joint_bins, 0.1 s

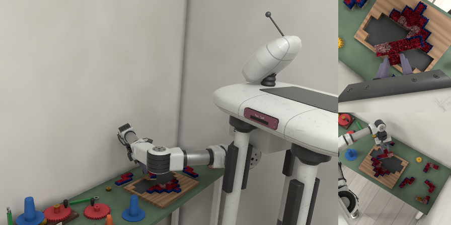R joints -82 90 92 90 65 93 101, 653 247 79, -14 -41 -90, -94 33 0, 29. Torso joints 616. Base. Camera -638 884 814, 83 -48 -29, -49 -87 6

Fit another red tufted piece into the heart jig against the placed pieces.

131 128 129 126 131 137 152 57 128 128 128 128
